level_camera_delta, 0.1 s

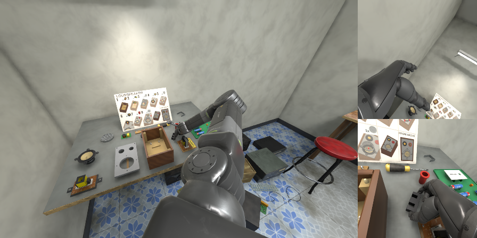R -30 621 671, -37 93 7, 18 0 98, 33, tips 15 13 124, 15 79 125, 6 44 72, -10 40 65, -22 39 58. L -484 159 -56, 20 7 98, 92 34 -21, 96, tips 15 12 123, 21 -106 124, 4 -106 125, -13 -107 122, -28 -104 102. Base. Head -68 35. Camera 637, 0 57 82, 100 0 0

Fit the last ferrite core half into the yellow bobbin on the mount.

R501495501500500500484t502527495i503474494m500500497r500500497l501500497 L500500500500500500500 B500500500
